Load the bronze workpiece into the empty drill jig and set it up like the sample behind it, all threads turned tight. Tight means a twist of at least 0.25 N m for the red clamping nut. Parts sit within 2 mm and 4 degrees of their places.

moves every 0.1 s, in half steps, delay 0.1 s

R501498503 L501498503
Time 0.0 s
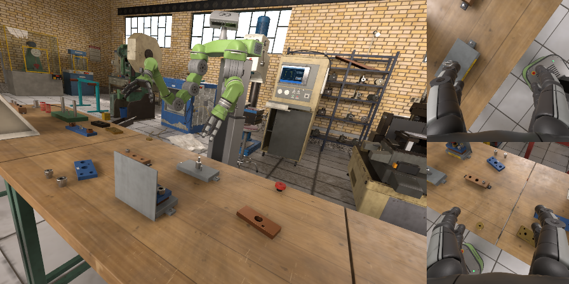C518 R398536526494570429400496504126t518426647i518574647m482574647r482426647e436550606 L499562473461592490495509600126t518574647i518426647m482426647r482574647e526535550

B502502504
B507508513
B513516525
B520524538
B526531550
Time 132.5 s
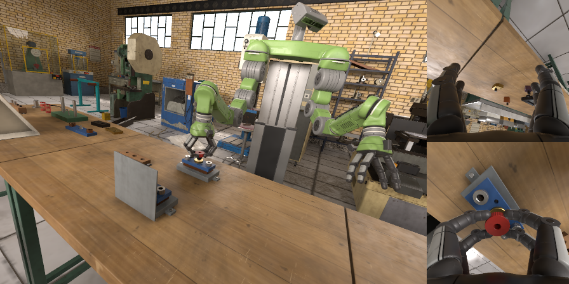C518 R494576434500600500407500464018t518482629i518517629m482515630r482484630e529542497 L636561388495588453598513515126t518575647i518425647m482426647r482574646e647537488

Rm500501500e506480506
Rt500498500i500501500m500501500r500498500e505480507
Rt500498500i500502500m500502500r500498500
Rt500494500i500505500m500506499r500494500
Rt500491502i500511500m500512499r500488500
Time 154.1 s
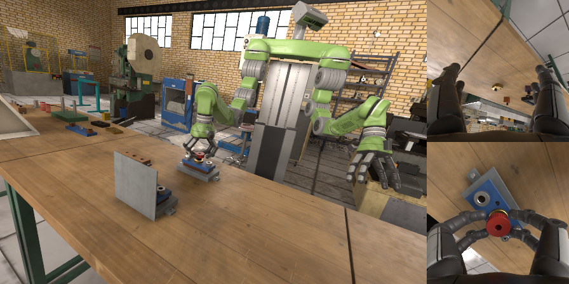C518 R495577434500600500410500456036t518473630i518526630m482526630r482474630e529542498 L637562388495588453598513515126t518575647i518425647m482426647r482574646e647537488

R501498503500412500500i500494500
R501498503500396500500t500504500i500495500m500494500r500506500
R501498503500392500500
R501498503500390500500
R501498503500390500500
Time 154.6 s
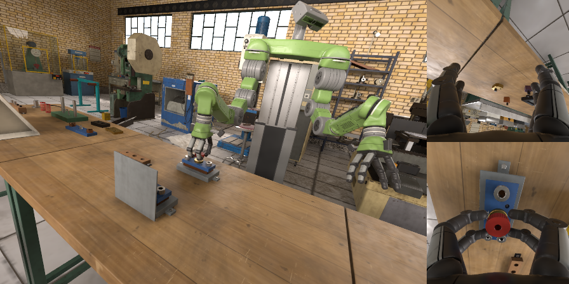C518 R495577434500600500482500402031t518477630i518524630m482524630r482476630e530539498 L637562388495588453598513515126t518575647i518425647m482426647r482574646e647537488

R502498501499390502500
R501498503499390502500
R501498503500388500500
R501498503500390500500
R502498501500390500500
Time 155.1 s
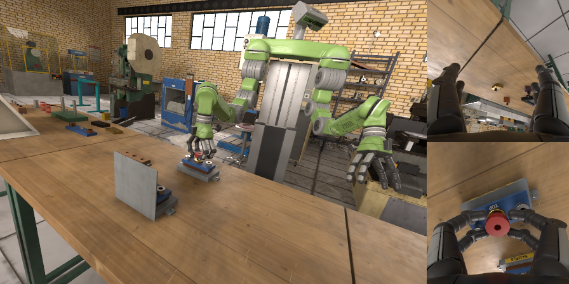C518 R495577434500600500570500429030t518477630i518524630m482523630r482477630e530537499 L637562388495588453598513515126t518575647i518425647m482426647r482574646e647537488

R502500501500390500500
R501498503500388500500
R501498503499388502500
R501498503499390502500
R501498503500390500500
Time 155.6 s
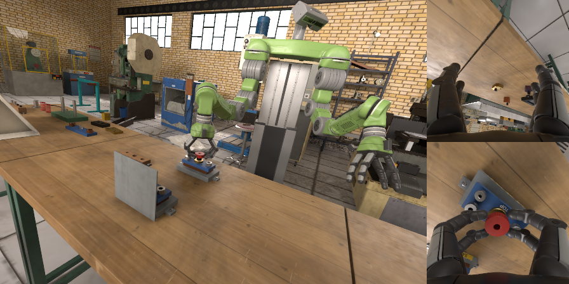C518 R495577434500600500596500527030t518477630i518524630m482523630r482477630e531533500 L637562388495588453598513515126t518575647i518425647m482426647r482574646e647537488

R501498503500390500500
R499498502499388502500
R502498501500390500500
R502498501500390500500
R501498503500388500500
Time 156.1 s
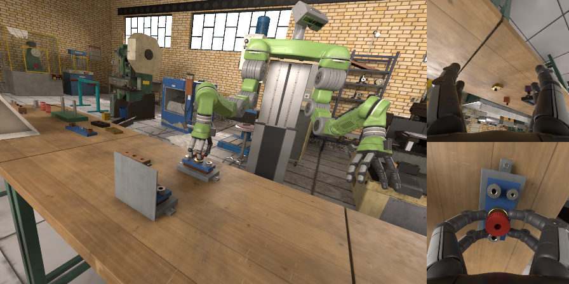C518 R495577434500600500514500599030t518477630i518524630m482523630r482477630e531528501 L637562388495588453598513515126t518575647i518425647m482426647r482574646e647537488

R501498503500388500500
R501498503500390500500
R501498503499390502500
R502498501498394499500t500501500i500497500m500497500r500503500
R502498501500406500500t500503500i500495500m500496500r500505500
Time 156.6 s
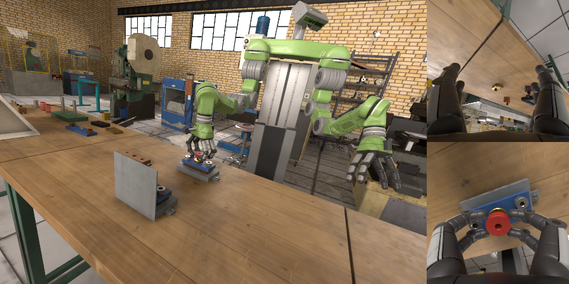C518 R495577434500600500427500568030t518477630i518524630m482523630r482477630e532524502 L637562388495588453598513515126t518575647i518425647m482426647r482574646e647537488

R499498502500426500500m500496500
R501498503500458500500t500503500i500495500m500496500r500505500
Rt500503500i500501500m500501500r500505500
Ri500501500r500499500
Rt500499500i500498499m500498499r500501499
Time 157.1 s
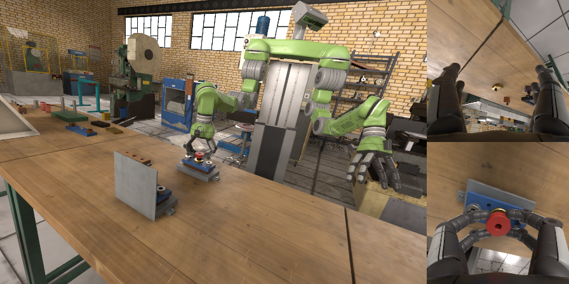C518 R495577434500600500402500519023t518481630i518520631m482520631r482482631e532521502 L637562388495588453598513515126t518575647i518425647m482426647r482574646e647537488

R501500503500508500500t500503498i500489495m500490496r500508496
R501500503500534500500t500508495i500482491m500483492r500516492
R502498501500562500500t500509495i500482491m500483491r500516491
R502498501500586500500t500509495i500482491m500484492r500517491
R502496501499600502500t500510495i500481490m500483491r500519489
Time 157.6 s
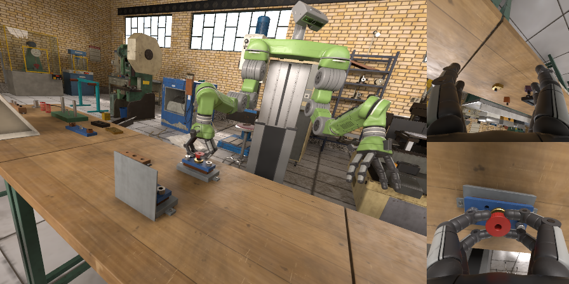C518 R494578434500600500414500551018t518483629i518517629m482516629r482484629e531524502 L637562388495588453598513515126t518575647i518425647m482426647r482574646e647537488

R502496501499604502500t500511494i500479488m500482490r500521488
R502496501500604500500
R502496501500604500500r500520488
R502496501500606500500
R502496501500606500500
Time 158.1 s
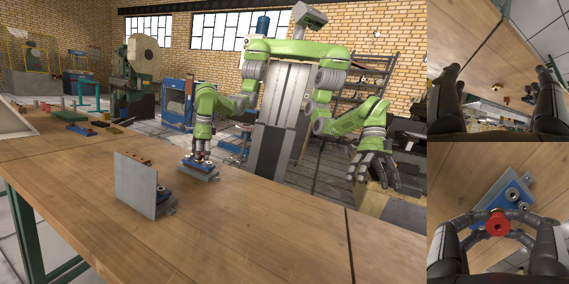C518 R495578434500600500496500600017t518484629i518517629m482515628r482485629e531528501 L637562388495588453598513515126t518575647i518425647m482426647r482574646e647537488

R502496501500606500500
R504496502499606502500
R503496504499606502500
R503496504500604500500
R504496502500604500500
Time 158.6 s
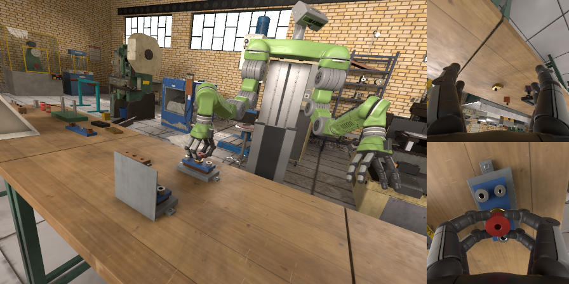C518 R494578434500600500582501557017t518483629i518516629m482515628r482484629e531533500 L637562388496588453598513515126t518575647i518425647m482426647r482574646e647537488

R504496502500604500500
R504496502498604499500
R504496502498606499500
R504496502500606500500
R504496502500606500500
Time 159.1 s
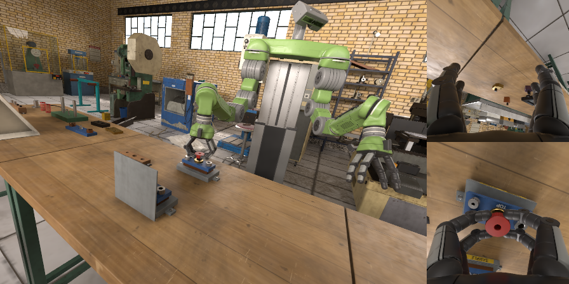C518 R494578434500600499595500470016t518483629i518516629m482515628r482484629e530536500 L636561388496588453598513515126t518575647i518425647m482426647r482574646e647537488

R504496502500600500500
R504496502500578500500
R504496502500558500500
R504496502500550500500
R504496502500550500500
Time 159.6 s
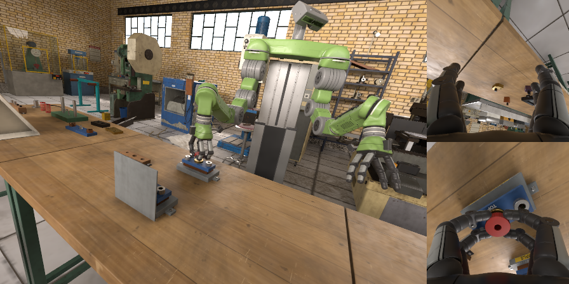C518 R494578434500600500543500410016t518484629i518516629m482515628r482484629e530539499 L636562388496588453598513515126t518575647i518425647m482426647r482574646e647537488

R504496502498550499500
R504496502498550499500
R504496502500550500500e501494498 Le499502497
R504496502500546500500
R504496502500536500500i500482489m500483491r500520487
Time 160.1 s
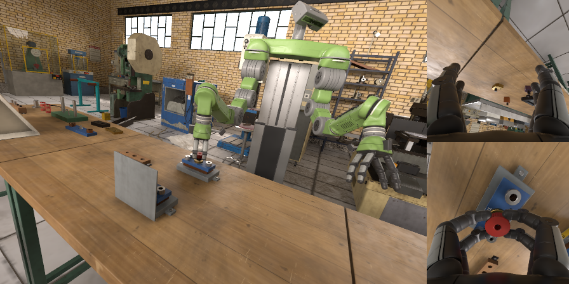C518 R494578434500600500494500400015t518483629i518515629m482515629r482485629e530539499 L637561388496588453598513515126t518575647i518425647m482426647r482574646e647537488

R504496502500524500500
R504496502499520502500
R504496502499518502500
R502498501500498500500
hold
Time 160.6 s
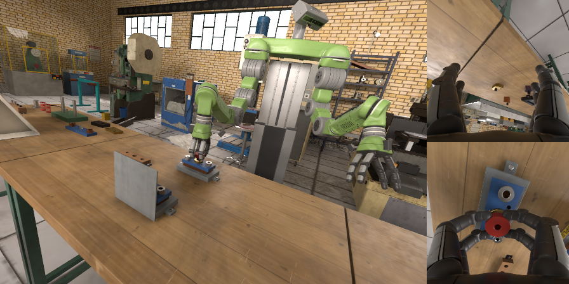C518 R494578434500600500477500403015t518483629i518515629m482515629r482485629e530540498 L637562388496588453598513515126t518575647i518425647m482426647r482574646e647538488

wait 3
Rt500509495i500486492m500485492r500517490
Rt500504498i500494497m500494497r500507497
Rt500499500i500499500m500500501r500501500
Rt500499500i500501500m500501500r500499500
Rt500499500i500501500m500501500r500499500
Rt500498499i500502499m500502499r500499499
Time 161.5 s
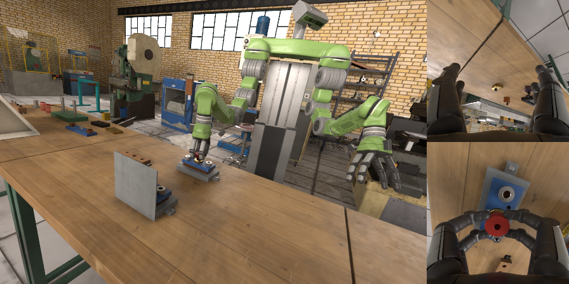C518 R494578434500600500480500402020t518481629i518517630m482517630r482482630e530540498 L637562388495588453598513515126t518575647i518425647m482426647r482574646e647538488

R503498504t500495500i500505500m500505500r500496500
Rt500489501i500512500m500512500r500489500
Rt500491502i500513501m500513501r500488500
Rt500495502i500508501m500507501r500492501
Rt500500501i500502501r500498501
Rt500501499m500499500
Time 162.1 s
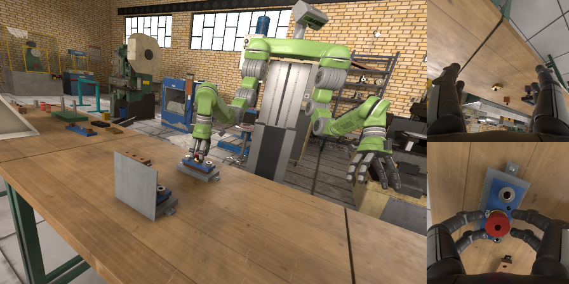C518 R495578434500600500479500402043t518471631i518530631m482530630r482470631e530540498 L637562388495588453598513515126t518575647i518425647m482426647r482574646e647538488

Rt500501499i500499500m500499500
Rr500501500
hold
R501496503
R502478501
R502454501496500503500
R504436497471496516500e519502531 Le499502497
R507430495445494529500e540540568
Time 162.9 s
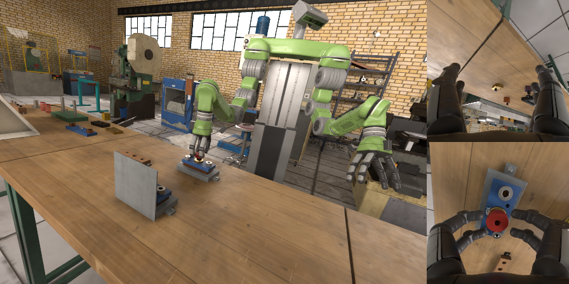C518 R495573434499600499479498402041t518471630i518529631m482529630r482471631e530538498 L637562388495588453598513515126t518575647i518425647m482426647r482574646e647538488

R516446488442496530500
R520474481455496523500
R513492484474498513500
hold
hold
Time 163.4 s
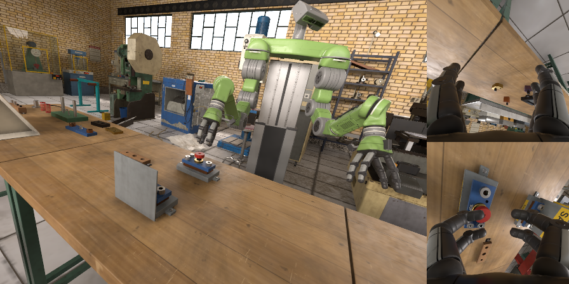C518 R497562429479589459488456411041t518472630i518529631m482529630r482471631e539549512 L637561389495588453598513515126t518575647i518425647m482426647r482574646e647538487

hold
R501498503
hold
R501490503t500495502i500505502m500505502r500495502e496508491 Le499512493
R497474505t500492507i500510509m500510509r500489509
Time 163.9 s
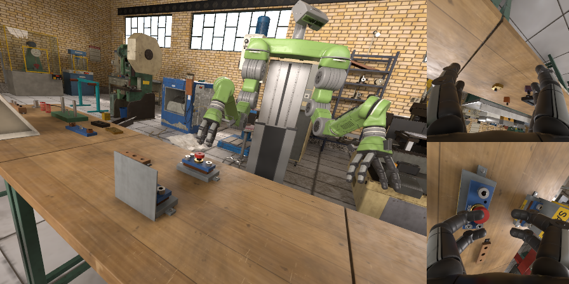C518 R497562429479589458488456411041t518472630i518529631m482529630r482471631e539549512 L637561388495588453598513515126t518575647i518425647m482426647r482574646e647538488

R483460514t500487514i500513514m500513514r500487514
R462450527t500491512
R445454543r500496506
R432464554t500497503i500501502m500501502
R428478556
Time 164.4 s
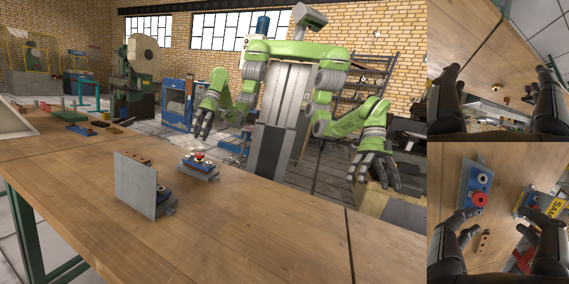C518 R488551436479588458488455411068t518458646i518543645m482543645r482457645e532545511 L637562388495588453598513515126t518575647i518425647m482426647r482574646e647540487

R429486554t500500499
R438492546t500500499
R457494533
R474496522
R490496510
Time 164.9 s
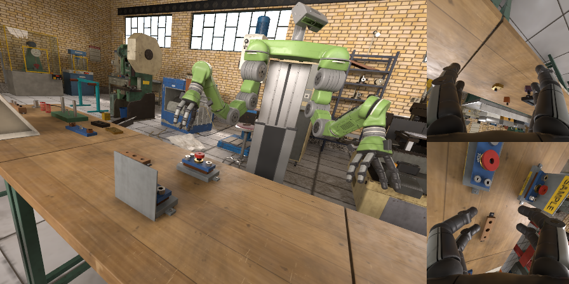C518 R472548447480589458488455411070t518457645i518543645m482543645r482457645e525543514 L637561388495588453598513515126t518575647i518425647m482426647r482574646e647540487

hold
hold
hold
hold
hold
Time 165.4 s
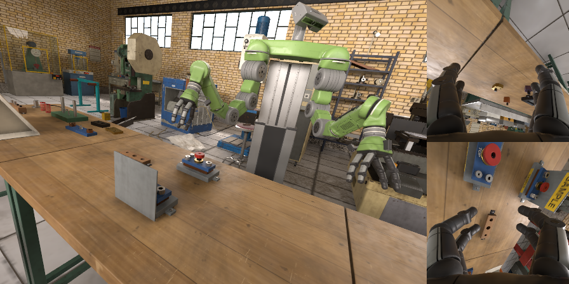C518 R471548448479589459488456411070t518457645i518543645m482543645r482457645e525543515 L637562388495588453598513515126t518575647i518425647m482426647r482574646e647540487

hold
hold
hold
hold
hold
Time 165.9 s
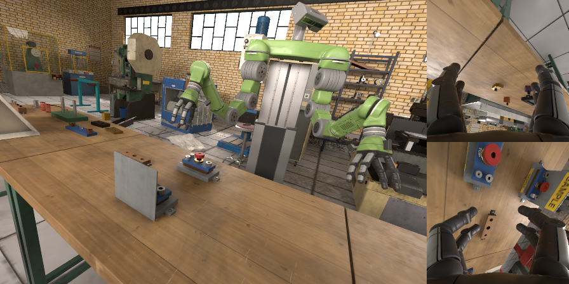C518 R471548448479589459488456411070t518457645i518543645m482543645r482457645e525543515 L637562388495588453598513515126t518575647i518425647m482426647r482574646e647540487

hold
hold
hold
hold
hold
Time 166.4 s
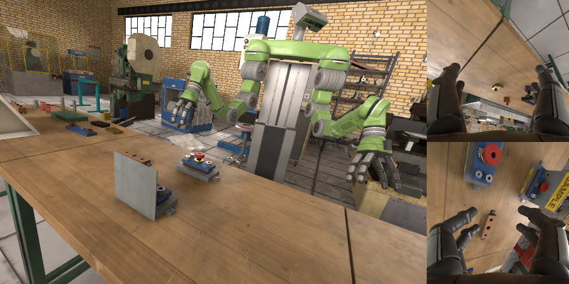C518 R471548448479589459488456411070t518457645i518543645m482543645r482457645e525543515 L637562388495588453598513515126t518575647i518425647m482426647r482574646e647540487

done
